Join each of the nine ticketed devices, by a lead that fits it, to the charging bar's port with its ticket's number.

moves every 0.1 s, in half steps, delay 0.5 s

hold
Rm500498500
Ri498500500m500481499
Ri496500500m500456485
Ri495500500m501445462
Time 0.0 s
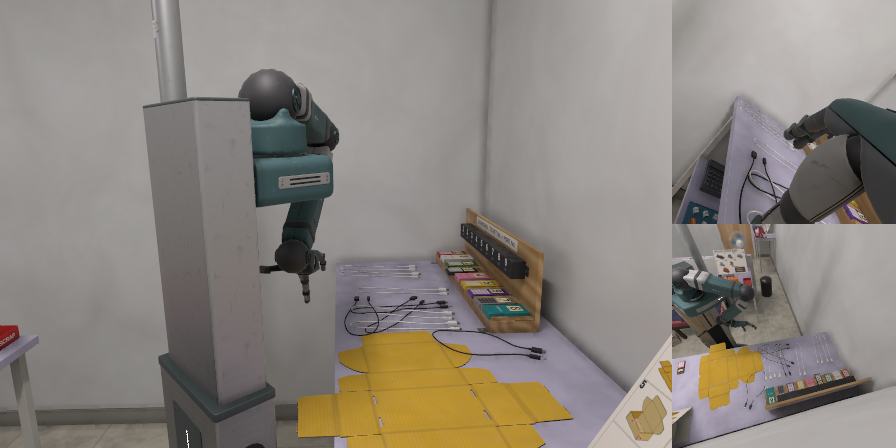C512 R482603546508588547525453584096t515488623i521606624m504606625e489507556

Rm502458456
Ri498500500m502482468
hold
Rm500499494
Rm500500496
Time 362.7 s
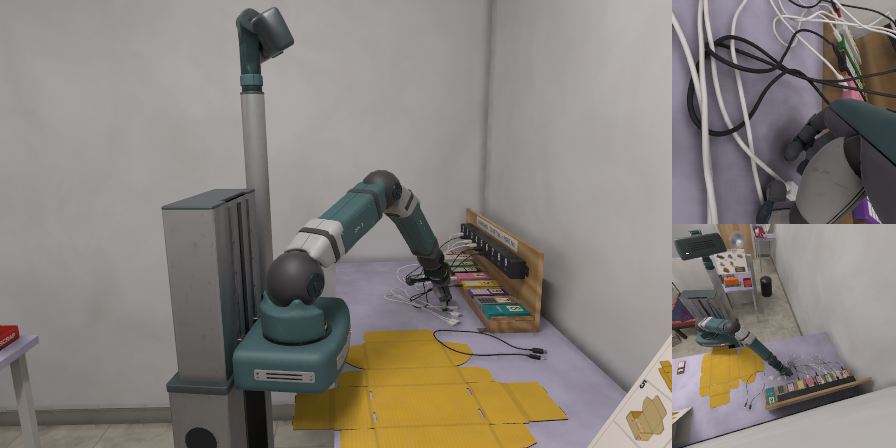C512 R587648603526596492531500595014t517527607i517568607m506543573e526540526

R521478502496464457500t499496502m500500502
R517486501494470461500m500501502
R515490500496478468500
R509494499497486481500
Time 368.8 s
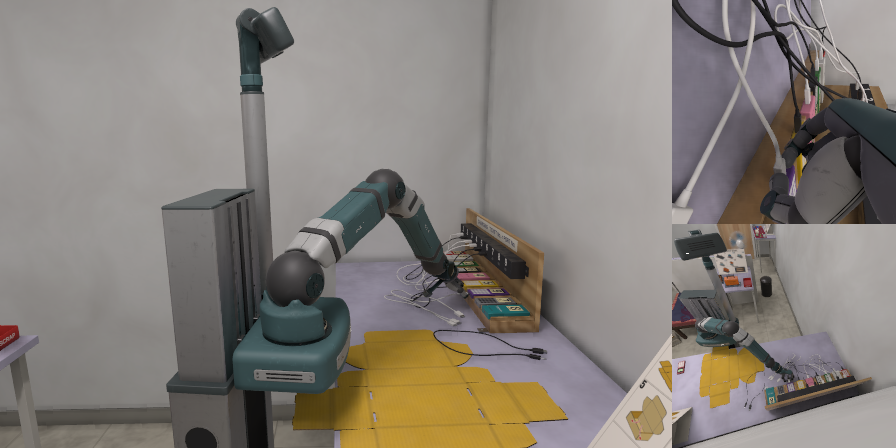C512 R603637606569572506499493600002t518534606i519558608m506545563e528539524

R508500501t501517490i503482488
hold
hold
R504500500
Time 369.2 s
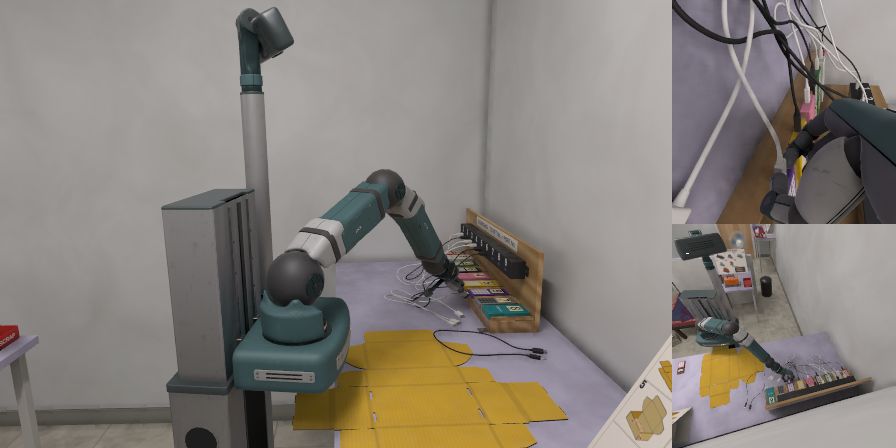C512 R603637606569572506499493600003t518534606i518558607m506545563e528539524

hold
Rt501514493i502486491
R502500501t500506497i500494497
R500500500t500499500i500501500
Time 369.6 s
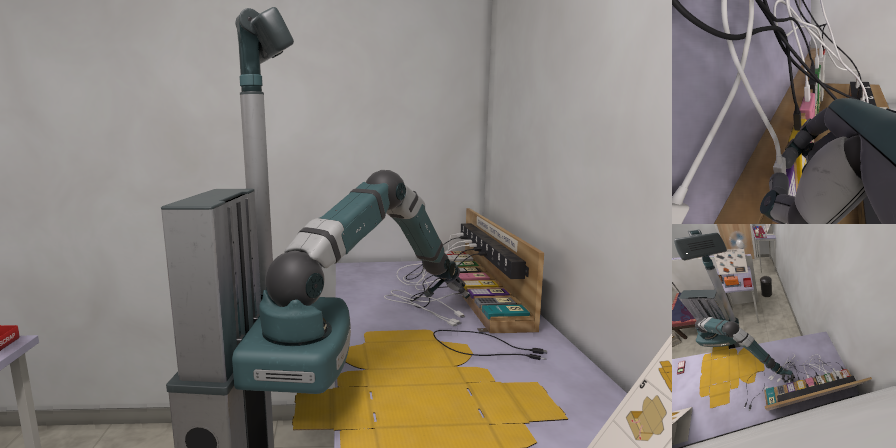C512 R604637606570572506499493600002t518534606i519558608m506545563e529539524

Rt500496501i500503500
R500498500t500495501i500504500
R493500501499494493500t500496500
R485502500498488484500t500499500i500503500m500499502
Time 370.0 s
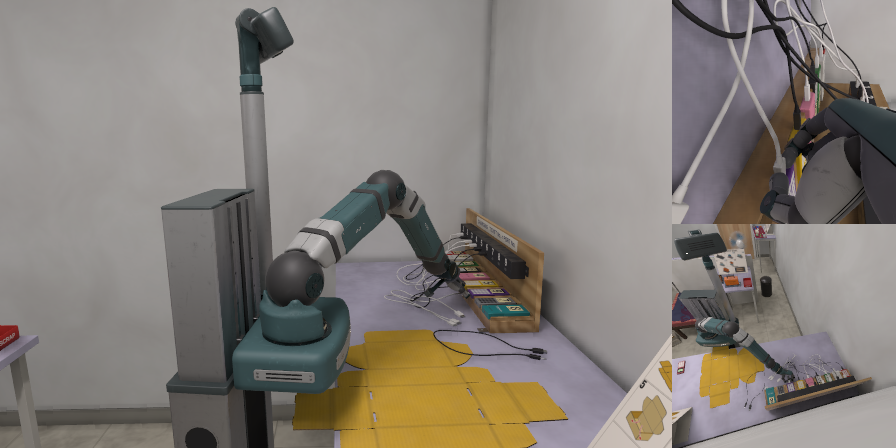C512 R604637606570571506499493600002t518534606i519558608m506545563e529539524

R478504500495484474500i499502500m500499506
R474504500496480468500t499501500
R477504499497484471500m500500506
R483502499496488477500m500500506
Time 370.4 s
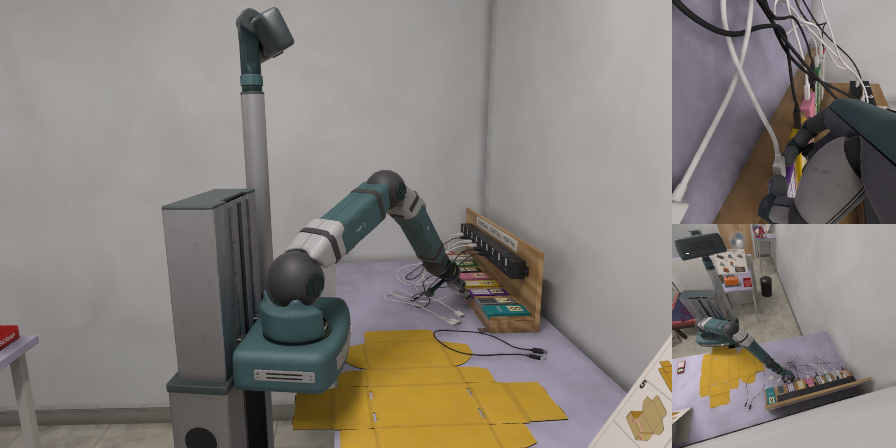C512 R604637606570572506499493600007t518531606i519561608m506545563e529539524

R491502501
R496500500500498496500m500500502
R500500500m500500501
Rm500500501
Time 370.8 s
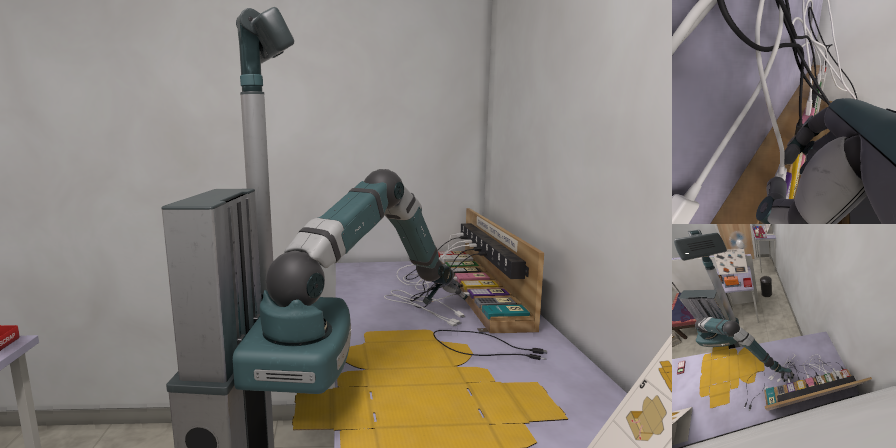C512 R600637606580559512487497599009t518530606i518563608m506544568e527539525

Rt500505500i500496500
Ri500495500
hold
Ri501495500
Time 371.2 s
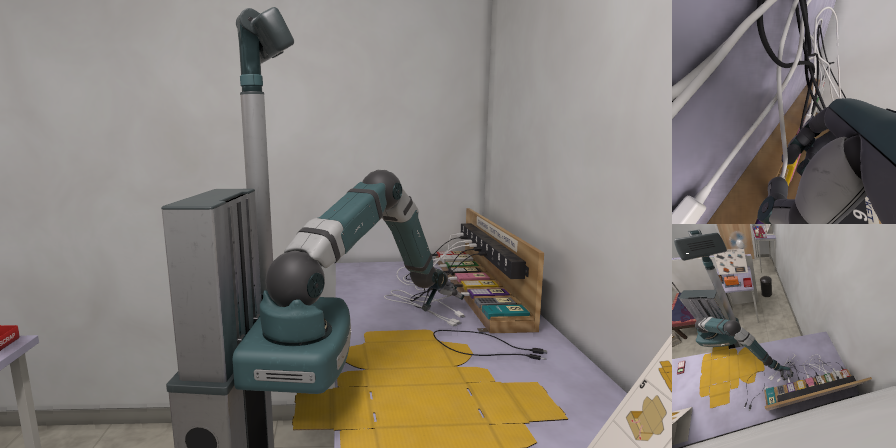C512 R598638606585550516481500598009t518530606i518564608m506544573e527539526

Rt500501500i501495500
Rt500501500i501495500
Rt500502500i500495500
Rt500503500i500495500
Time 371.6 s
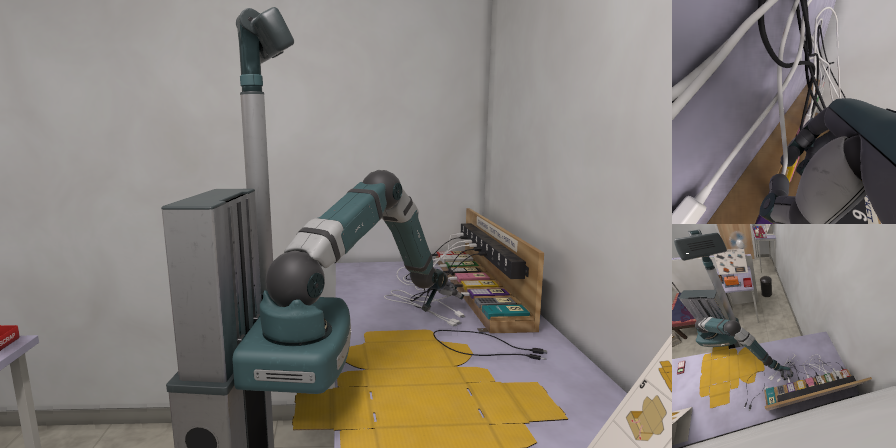C512 R598638606585550516481500598003t518534606i518560608m506543574e527540526

Rt500503500i500495499
Rt500503500i501495499
Rt500505499i501495498
Rt500503498i500497498
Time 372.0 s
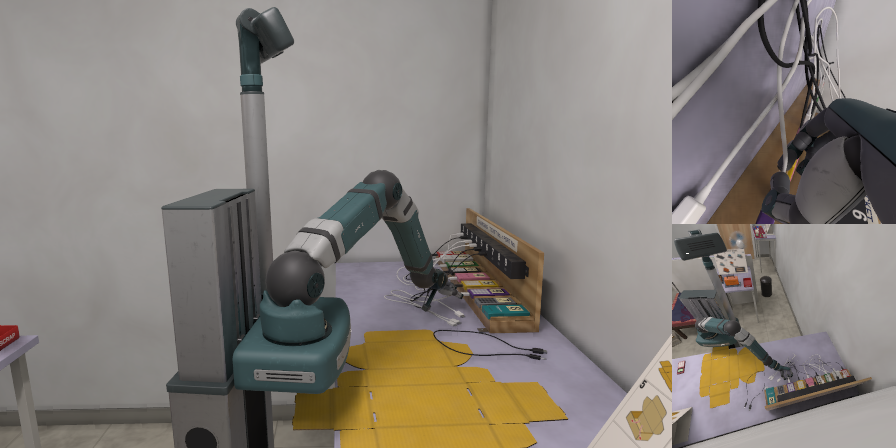C512 R598638606585550516481500598000t518536606i519555608m506544574e527540526

Rt501511494i502490493m500500498
Rt502517489i504484488m500500497
Rt503520487i505482486m500500497
R506498500t503520487m500500497
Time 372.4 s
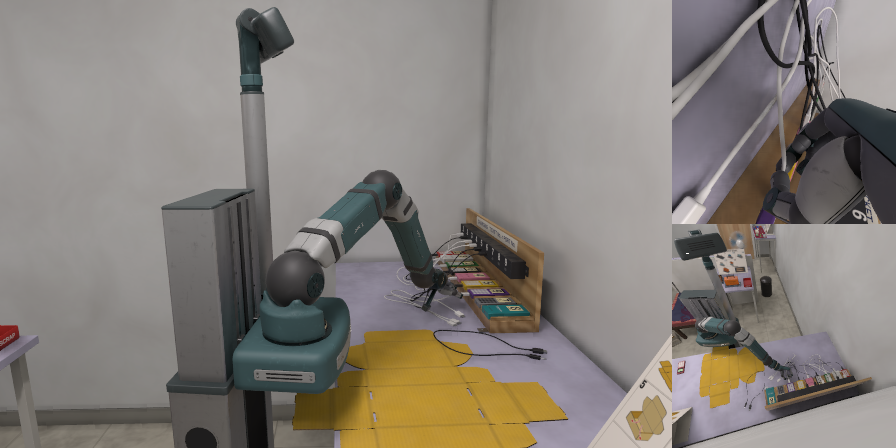C512 R598638606585550516481500598000t518537607i519551608m506544574e527540526

R513500499500502500500i504483487m500500497
R520500499m500500497
R523500501500502500500m500500497
R527500503500502500500m500500497
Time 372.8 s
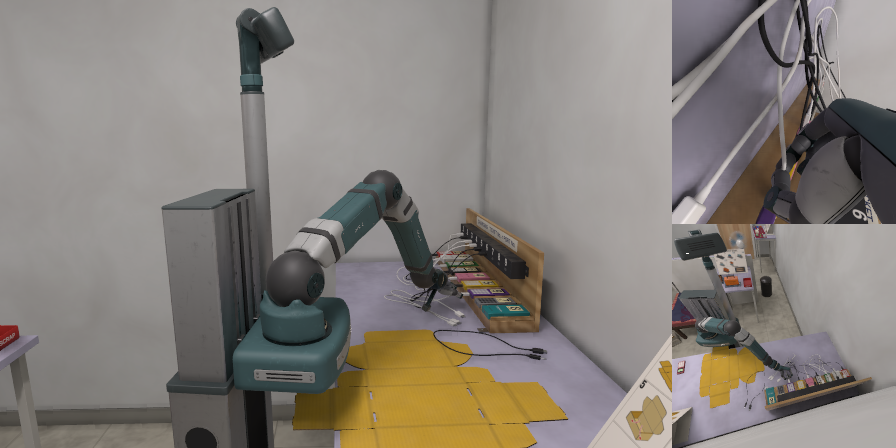C512 R598638606585550516481500598000t518538606i519550607m506544572e527540526

R532500502500504500500m500500497
R531500504m500500497
R528500505t502517491i504483490
R527500507i503483491m500501498
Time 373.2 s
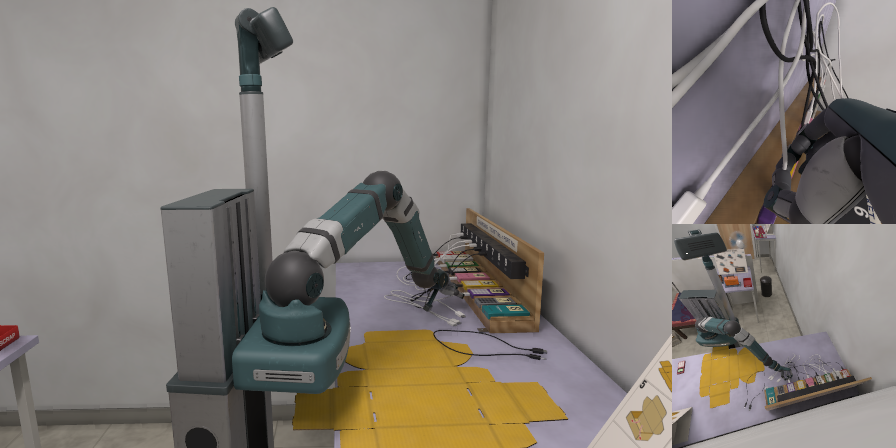C512 R600638606585550516482500598000t518539605i520550606m507544568e527540526

Ri503483492
hold
R522500509t500512495i502488495m500500501
R518500508t499500501i500501501m500499506
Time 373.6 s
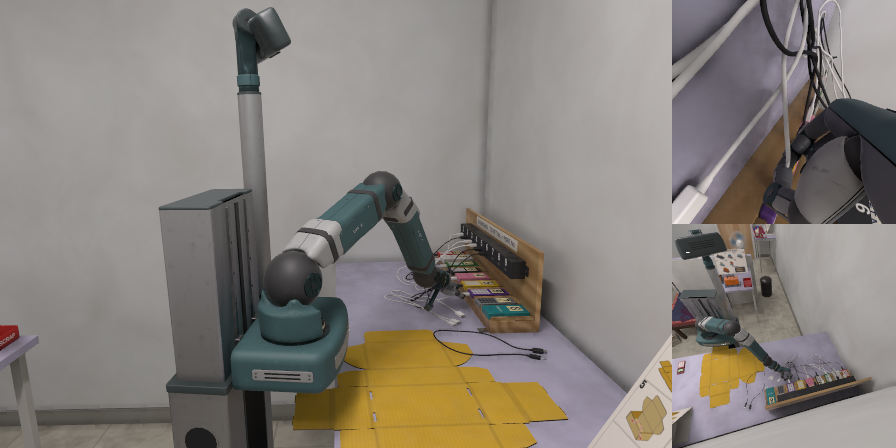C512 R601638605585550515483501599000t520541602i520550604m507544565e528540526

R515500506t498490504i498513504m500499509
R511500505500500500500t498487505i497515505m500501507
R505500504t497485507i497515506m500500506
R500500504t498489504i497513507
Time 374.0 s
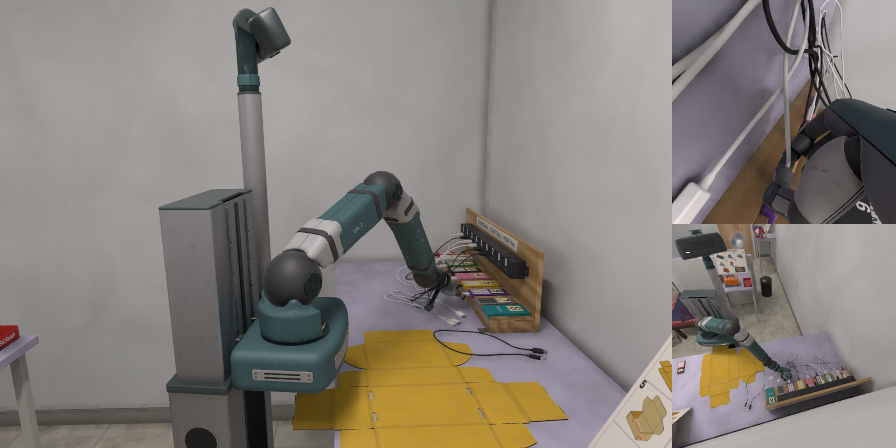C512 R601638605585550514483501599000t520541602i520550604m507545563e528540525

R494486504500500504500t499497500i497510506
R489470506500502511500t500501499i497508506
R480460507498506525500
R467458508495514543500i500496499
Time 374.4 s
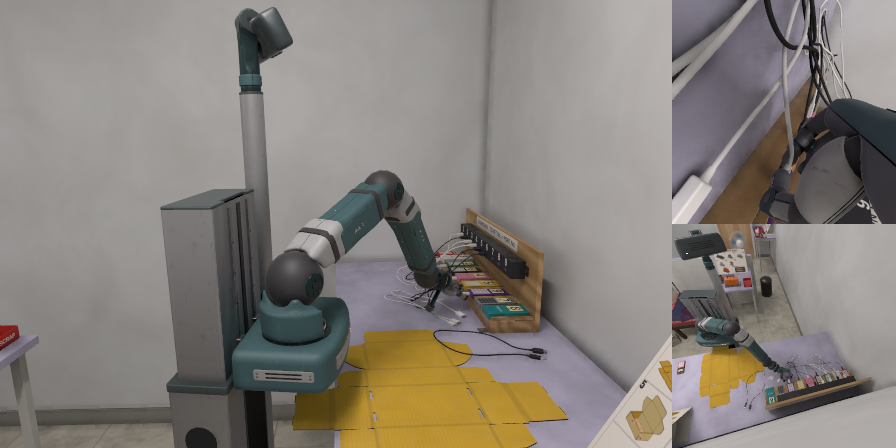C512 R601637604586550514483501599005t519533605i519561603m507544572e528540525

R467462506495516545500i501494498
R474472505495514535500i501494498
R487484501496508520500
R496494500499504508500i500499499
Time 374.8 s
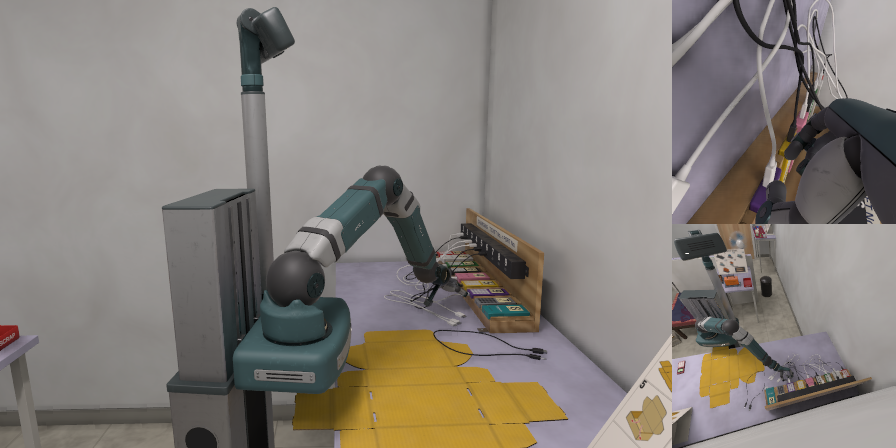C512 R600634605583555514484500599015t517528607i516572610m507544574e527537524

R503498499
hold
R501500498t500498500i500502500
R502502486502506505500
